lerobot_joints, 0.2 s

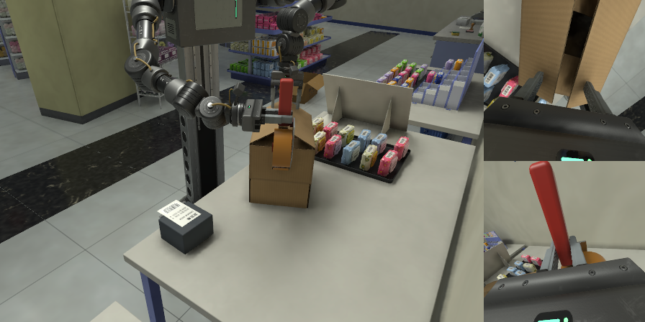R joints 55 24 -56 53 -15 28 53, 784 -122 1145, 60 80 0, 79 -60 -8, 22. L joints 95 10 -110 95 -65 -3 137, 532 59 1064, 11 -9 -99, -60 -80 1, 79. Torso joints 918. Base. Camera 1464 -662 1494, -75 44 -49, 50 87 0
{"right_j1.pos": 54.8, "right_j2.pos": 23.6, "right_j3.pos": -55.8, "right_j4.pos": 53.3, "right_j5.pos": -15.3, "right_j6.pos": 28.0, "right_j7.pos": 53.4, "right_grip.pos": 20, "left_j1.pos": 94.6, "left_j2.pos": 10.2, "left_j3.pos": -109.7, "left_j4.pos": 94.7, "left_j5.pos": -65.2, "left_j6.pos": -2.6, "left_j7.pos": 137.1, "left_grip.pos": 72, "t1.pos": 917.5, "forward.pos": 0.0, "left.pos": 0.0, "turn_left.pos": 0.0}

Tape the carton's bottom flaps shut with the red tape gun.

{"right_j1.pos": 53.6, "right_j2.pos": 23.9, "right_j3.pos": -55.5, "right_j4.pos": 55.6, "right_j5.pos": -14.8, "right_j6.pos": 26.6, "right_j7.pos": 53.3, "right_grip.pos": 0, "left_j1.pos": 92.4, "left_j2.pos": 9.7, "left_j3.pos": -111.7, "left_j4.pos": 93.2, "left_j5.pos": -63.1, "left_j6.pos": -4.7, "left_j7.pos": 135.5, "left_grip.pos": 55, "t1.pos": 917.7, "forward.pos": -0.2, "left.pos": 0.0, "turn_left.pos": 0.0}
